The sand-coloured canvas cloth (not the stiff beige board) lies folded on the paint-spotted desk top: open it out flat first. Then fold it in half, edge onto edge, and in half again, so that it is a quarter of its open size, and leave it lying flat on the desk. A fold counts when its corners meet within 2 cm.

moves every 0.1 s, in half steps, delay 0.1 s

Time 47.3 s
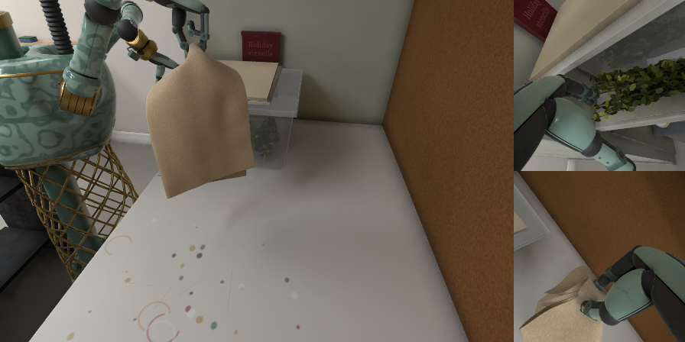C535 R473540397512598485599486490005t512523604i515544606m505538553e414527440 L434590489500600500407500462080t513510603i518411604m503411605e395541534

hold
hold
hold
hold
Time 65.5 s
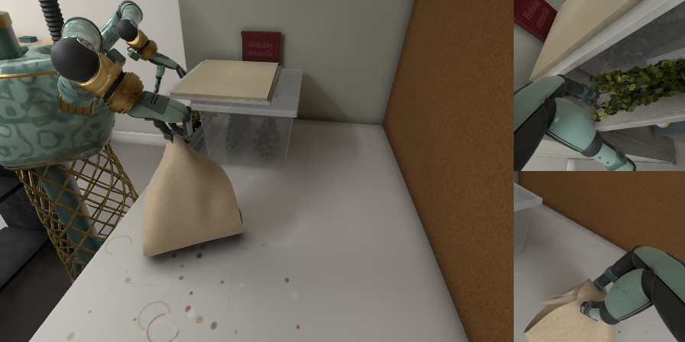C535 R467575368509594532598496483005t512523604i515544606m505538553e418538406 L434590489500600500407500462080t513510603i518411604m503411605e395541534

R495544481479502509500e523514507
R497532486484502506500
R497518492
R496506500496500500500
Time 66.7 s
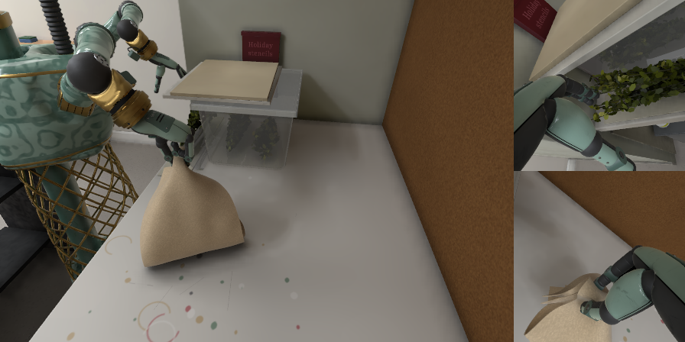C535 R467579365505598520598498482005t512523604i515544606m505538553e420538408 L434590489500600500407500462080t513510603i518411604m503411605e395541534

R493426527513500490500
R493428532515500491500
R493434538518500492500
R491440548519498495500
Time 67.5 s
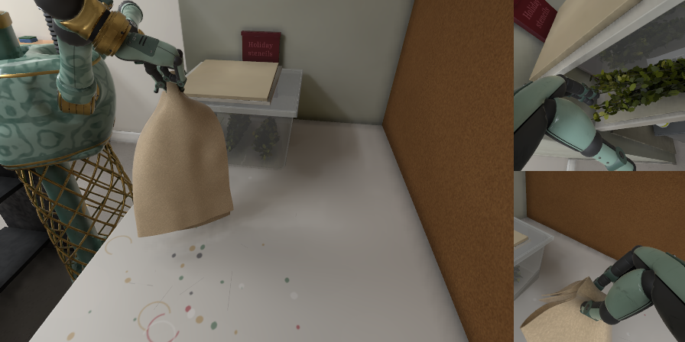C535 R465549383515588546598493481005t512523604i515544606m505538553e412530412 L434590489500600500407500462080t513510603i518411604m503411605e395541534

R492472544526500504500
R492486540529500508500
R493494538528502510500
R494496536528502510500
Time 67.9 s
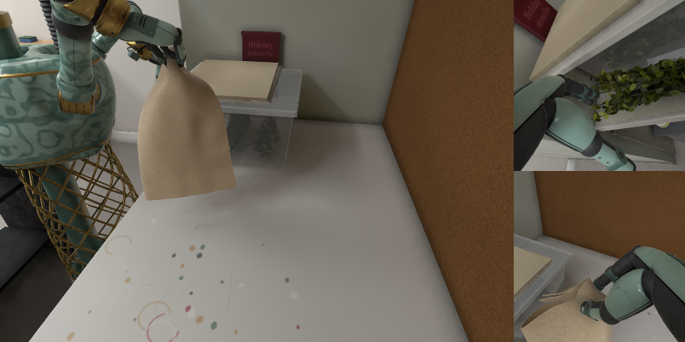C535 R464543393512577562598501480005t512523604i515544606m505538553e411529413 L434590489500600500407500462080t513510603i518411604m503411605e395541534

R493496532525502508500
R493498523519502506500
R495500513511500505500
hold
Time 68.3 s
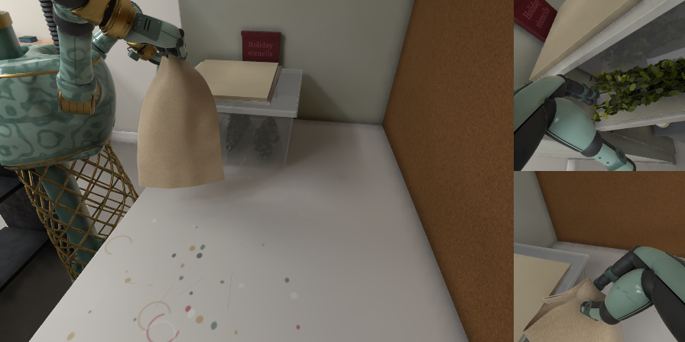C535 R463543398509567573597510479005t512523604i515544606m505538553e410528415 L434590489500600500407500462080t513510603i518411604m503411605e395541534

hold
hold
hold
hold
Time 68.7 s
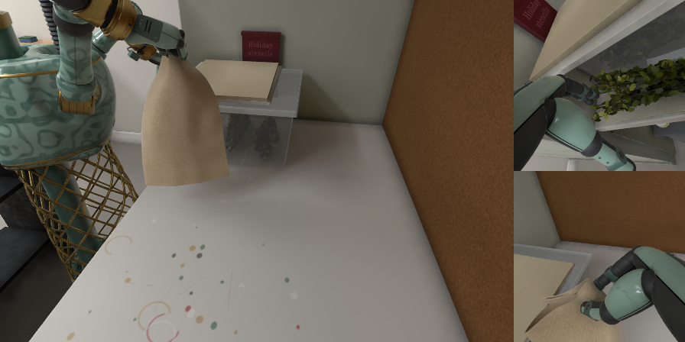C535 R463543399508566575597511480005t512523604i515544606m505538553e411528415 L434590489500600500407500462080t513510603i518411604m503411605e395541534

hold
hold
hold
hold
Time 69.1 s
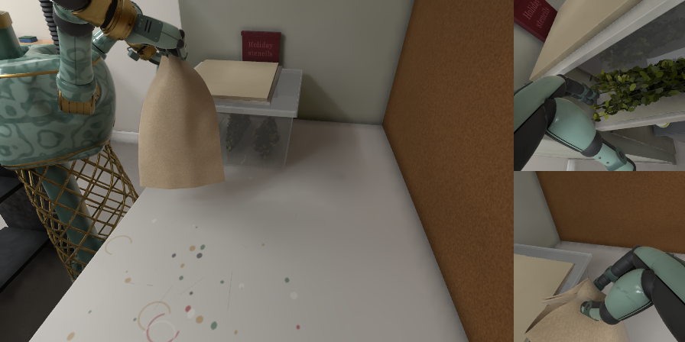C535 R463543399508566574597511480005t511523604i515544606m505538553e410528415 L434590489500600500407500462080t513510603i518411604m503411605e395541534

hold
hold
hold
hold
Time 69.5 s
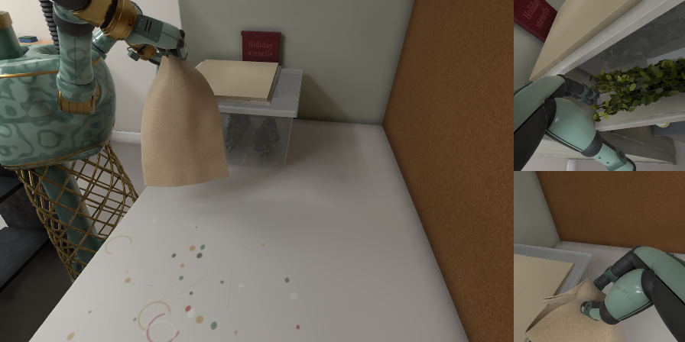C535 R463543399508566574597511480005t511523604i515544606m505538553e411528415 L434590489500600500407500462080t513510603i518411604m503411605e395541534

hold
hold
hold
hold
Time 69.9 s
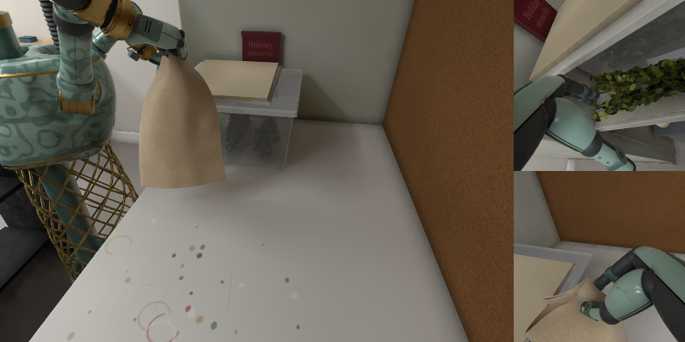C535 R463543399508566574597511480005t511523604i515544606m505538553e411528415 L434590489500600500407500462080t513510603i518411604m503411605e395541534

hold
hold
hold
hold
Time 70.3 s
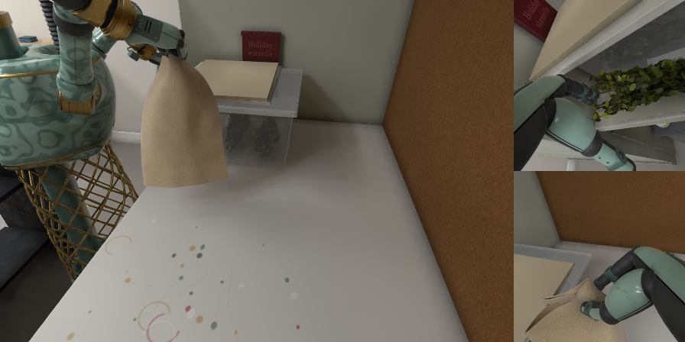C535 R463543399508566574597511480005t511523604i515544606m505538553e411528415 L434590489500600500407500462080t513510603i518411604m503411605e395541534

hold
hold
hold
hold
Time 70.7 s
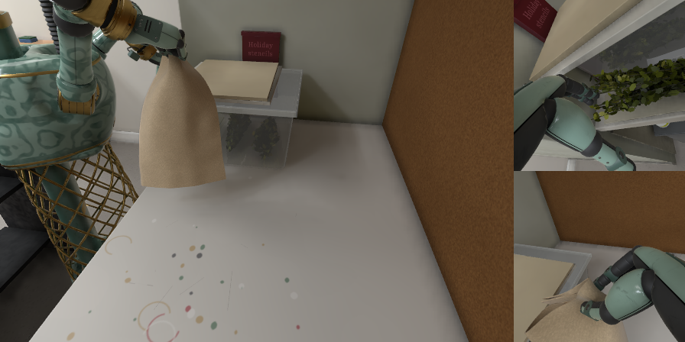C535 R463543399508566574597511480005t511523604i515544606m505538553e411528415 L434590489500600500407500462080t513510603i518411604m503411605e395541534

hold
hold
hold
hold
